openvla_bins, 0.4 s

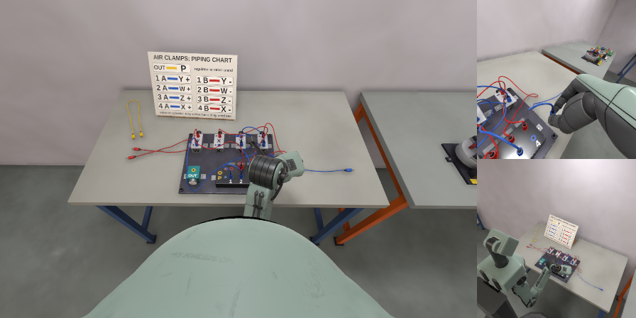R 140 29 760, -15 22 96, 94 -28 21, 0, tips 21 43 148, 22 70 151, 8 54 76, -14 52 67. Base. Head 0 56. Camera 811, 0 -56 -83

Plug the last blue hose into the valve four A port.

108 146 139 145 123 138 0 127 123 130 127 134 130 128 128 128 128 128 127 128 128 128 128 128
